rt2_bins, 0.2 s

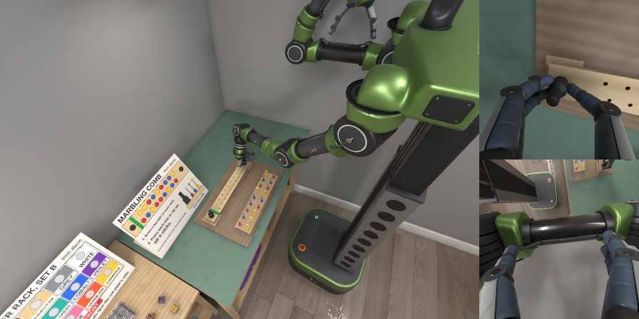R 260 -220 1525, 0 0 -100, 100 0 0, 126, tips 0 -75 146, 12 74 147, -12 74 147. L 623 68 855, 2 -22 -98, -14 97 -22, 19, tips 0 19 145, 12 -16 146, -12 -17 146. Base. Camera 77 759 1898, 42 -50 -76, -83 -55 -9

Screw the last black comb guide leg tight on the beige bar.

0 128 128 128 128 128 128 0 128 128 128 128 128 128 128 128 128 129 128 128 128 127 36 246 128 128 128 128 128 128 128 128 128 128 128 128
